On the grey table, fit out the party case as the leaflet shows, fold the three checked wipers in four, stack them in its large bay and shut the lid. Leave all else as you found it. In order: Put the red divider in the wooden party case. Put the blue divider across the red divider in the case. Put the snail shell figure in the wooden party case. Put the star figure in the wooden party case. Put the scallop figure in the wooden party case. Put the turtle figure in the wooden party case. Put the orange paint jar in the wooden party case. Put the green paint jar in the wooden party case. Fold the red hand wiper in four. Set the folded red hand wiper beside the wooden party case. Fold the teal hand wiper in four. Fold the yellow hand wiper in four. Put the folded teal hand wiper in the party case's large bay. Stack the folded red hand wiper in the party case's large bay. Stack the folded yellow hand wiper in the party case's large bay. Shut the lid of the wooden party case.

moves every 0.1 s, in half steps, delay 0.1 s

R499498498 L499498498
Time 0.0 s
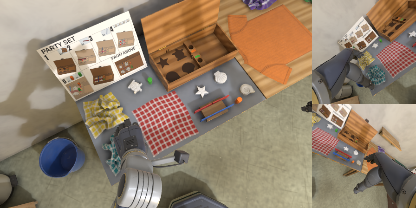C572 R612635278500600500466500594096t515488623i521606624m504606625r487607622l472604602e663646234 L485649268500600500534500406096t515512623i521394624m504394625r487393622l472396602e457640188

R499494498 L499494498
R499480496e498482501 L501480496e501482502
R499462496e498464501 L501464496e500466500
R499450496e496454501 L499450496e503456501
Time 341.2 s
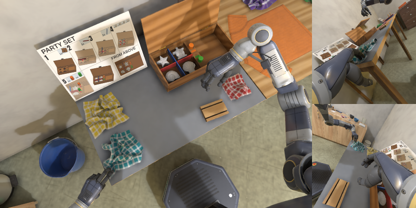C572 R555680329492595470407482469044t514518624i524576626m506576626r490540566l479539560e631678313 L439740238530582549458558430080t515500624i523405625m507405625r490460566l478461560e477708162

L482500489
L484500490m499503500
L486502490m499503501
L489502491i500504501e489490497
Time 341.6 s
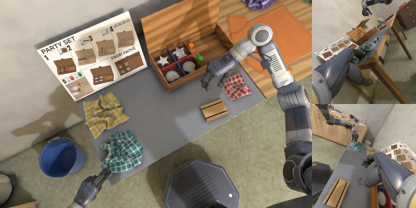C572 R555680329492595470407482469044t514518624i524576626m506576626r490540566l479539560e631678313 L435740235530582549458558430080t515500624i524405625m506405625r490460566l478461560e474706163

L492502494e491492499
Le496496499
L499502498m500503500
Li500504500
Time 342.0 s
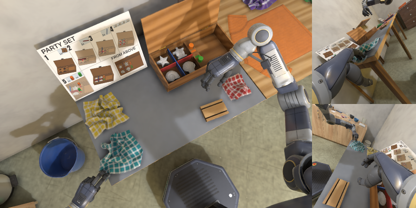C572 R555680329492595470407482469044t514518624i524576626m506576626r490540566l479539560e631678314 L434739235531581549458558430080t515500624i524405626m506406626r490460566l478461560e473705163

hold
Li500504500
Lt500498500i500505500m500504499
L503500501502500499500t500494501i500503501m500502500l501500499
L504498507504500499500t500496500i500504500m500503500l501500500
L505496509505500496500i500502500m500501500
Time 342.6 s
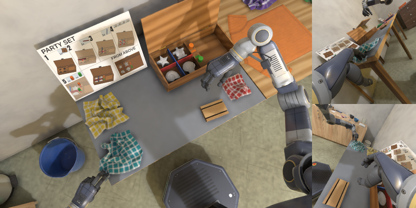C572 R555680329492595470407482469044t514518624i524576626m506576626r490540566l479539560e631678314 L434739235531581550458559431076t515498624i524407625m506407625r490460566l479461560e473705163

L506494511507500496500t500494500i499504500m500503500r500500498l500500499
L506494511507500496500t500497500i500505500m500505500r500500501l500501500
L507494508507500496500i500502500m500502500r500500501l500501500
L506494506507500496500t500493500i500504500m500504500r500500499l500500499
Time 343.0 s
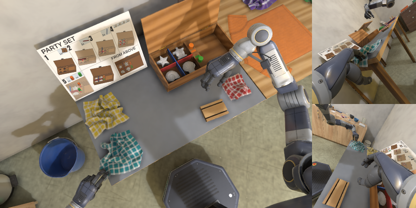C572 R555680329492595470407482469044t514518624i524576626m506576626r490540566l479539560e631678314 L435739237533578554460563434067t515493625i524411626m506411625r490460565l479461559e473706164

L504496505508500498500t500496500i500505500m500505500r500499500l500499500
L504496505508500498500t500496500
L506496504507500496500t500497500i500505500m500505500r500500501l500500501
L506498504507500496500t500501500i500501500m500502500
